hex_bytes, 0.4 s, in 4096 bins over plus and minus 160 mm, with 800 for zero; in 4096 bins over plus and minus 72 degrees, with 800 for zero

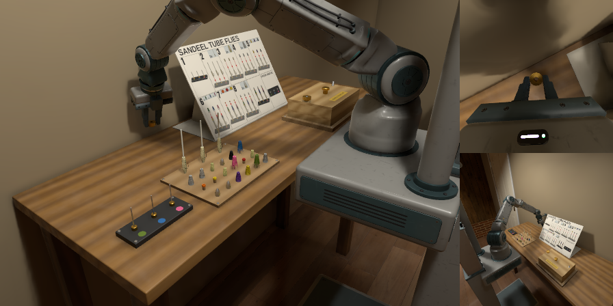R -249 417 1039, -18 94 30, 87 0 50, 27. Base. Camera 480, -1 46 89, 100 3 0

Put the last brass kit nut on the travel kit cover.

7E79C23D28317FA76BD8F800800800
